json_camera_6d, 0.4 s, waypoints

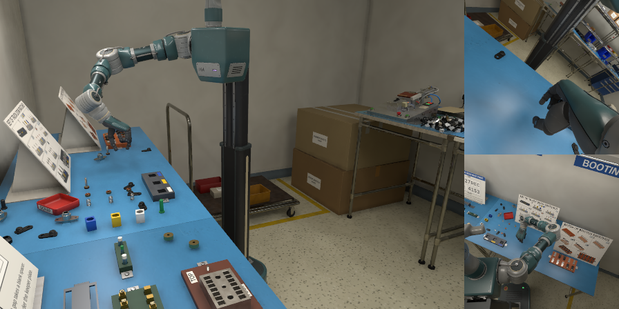R -447 -30 1414, -1 95 31, 90 -12 41, 16, tips 15 25 124, 15 69 125, 6 43 74, -10 40 66, -22 39 60. Base. Camera 1389, 1 -95 -30
{"arm": {"position": [-0.447, -0.030, 1.414], "rotation": [-0.431, -0.284, 0.857, 0.903, -0.125, 0.412], "gripper": 0.016, "thumb": [0.015, 0.025, 0.124], "index": [0.015, 0.069, 0.125], "middle": [0.006, 0.043, 0.074], "ring": [-0.010, 0.040, 0.066], "little": [-0.022, 0.039, 0.060]}, "base": [0.000, 0.000, 0.000]}

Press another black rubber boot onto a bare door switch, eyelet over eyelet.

{"arm": {"position": [-0.401, 0.016, 1.316], "rotation": [0.000, -0.303, 0.953, 1.000, 0.004, 0.001], "gripper": 0.017, "thumb": [0.015, 0.025, 0.124], "index": [0.015, 0.069, 0.125], "middle": [0.006, 0.043, 0.074], "ring": [-0.010, 0.040, 0.065], "little": [-0.021, 0.039, 0.059]}, "base": [0.000, 0.000, 0.000]}
